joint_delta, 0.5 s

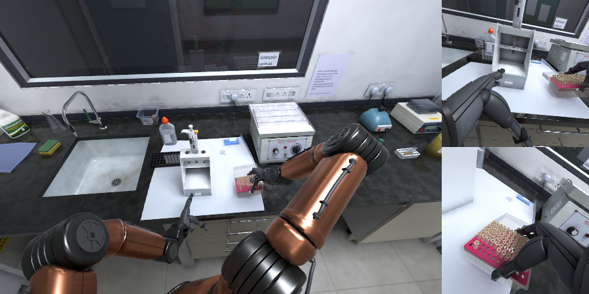R joints 101 48 34 112 -35 -15 -2, 262 -551 65, 22 25 -94, 68 -73 -3, 81, tips 13 -10 103, 18 85 106, 3 90 105, -10 89 102. L joints -28 87 5 101 -30 -50 49, 325 -296 81, -34 -78 -53, -92 40 0, 81, tips -3 23 95, 23 -124 78, 3 -129 86, -14 -117 87. Torso joints 281. Camera 33 -63 813, 46 -54 -70, -76 -65 0

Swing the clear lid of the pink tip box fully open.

R419565545332462643485488t500514503i499498501m501492501r500496501 Lt500501500i500501500m500501501r500500500
